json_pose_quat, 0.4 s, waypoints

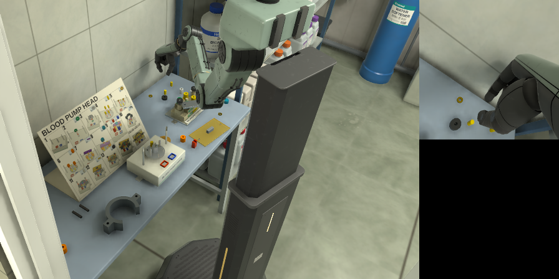R 700 -196 163, 1 1 -100, 95 30 1, 9, tips 19 36 148, 21 76 150, 8 52 89, -14 49 80. Base. Camera -603 803 1257, 51 -53 -68, -66 -75 10
{"arm": {"position": [0.700, -0.196, 0.163], "rotation": [0.002, 0.590, 0.807, 0.006], "gripper": 0.009, "thumb": [0.019, 0.036, 0.148], "index": [0.021, 0.076, 0.150], "middle": [0.008, 0.052, 0.089], "ring": [-0.014, 0.049, 0.080]}, "base": [0.000, 0.000, 0.000]}

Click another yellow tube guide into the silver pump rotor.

{"arm": {"position": [0.761, -0.293, 0.059], "rotation": [0.002, 0.738, 0.675, -0.001], "gripper": 0.010, "index": [0.021, 0.077, 0.150]}}
